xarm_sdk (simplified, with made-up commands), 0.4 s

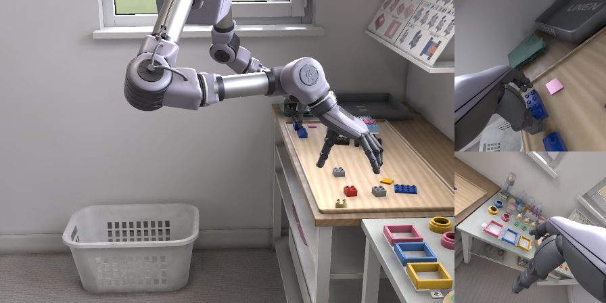R 397 -406 254, 0 0 -100, 100 0 0, 96, tips 15 -12 123, 26 105 124, 5 106 125, -16 106 122, -40 102 103. L 270 628 34, -1 -1 -100, 16 -99 1, 76, tips 15 -1 124, 25 -92 125, 5 -93 125, -11 -40 66, -27 -38 59. Base. Camera 306 -1675 732, -13 93 -34, 99 13 -1
right.set_servo_cartesian([396.9, -406.3, 254.5, -180.0, 0.0, 90.0])
right.set_gripper_position(850)
right.move_thumb(15.0, -12.1, 123.1)
right.move_index(25.9, 105.4, 124.4)
right.move_middle(5.0, 106.3, 125.3)
right.move_ring(-16.1, 106.2, 121.7)
right.move_little(-39.7, 102.0, 103.2)
left.set_servo_cartesian([270.1, 628.3, 33.9, 179.7, 0.4, 9.4])
left.set_gripper_position(673)
left.move_thumb(15.3, -1.5, 124.2)
left.move_index(24.7, -92.3, 125.4)
left.move_middle(5.0, -92.8, 125.4)
left.move_ring(-11.3, -40.3, 66.1)
left.move_little(-27.1, -37.8, 59.2)
base.move(0.0, 0.0, 0.0)

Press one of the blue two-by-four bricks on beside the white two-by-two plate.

left.set_servo_cartesian([270.1, 628.2, 21.9, 179.8, 0.3, 9.5])
left.set_gripper_position(675)
left.move_thumb(15.3, -1.4, 124.2)
left.move_index(25.2, -92.8, 125.4)
left.move_middle(5.0, -92.6, 125.4)
left.move_ring(-11.5, -40.5, 65.4)
left.move_little(-27.3, -37.7, 58.6)
base.move(0.0, -0.3, 0.0)
